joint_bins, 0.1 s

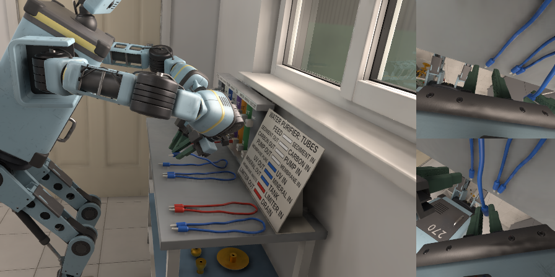R joints 121 45 -111 86 -45 93 2, 426 -235 91, -67 32 -67, 28 -73 -62, 13. L joints 120 -11 -112 59 -48 79 71, 424 -125 61, -49 -10 -87, 19 -98 1, 28. Torso joints 369. Base. Camera 274 -1238 524, 22 91 -35, 97 -21 8

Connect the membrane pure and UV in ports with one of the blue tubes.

128 128 128 129 128 127 129 1 128 127 128 127 128 128 128 65 128 128 127 128
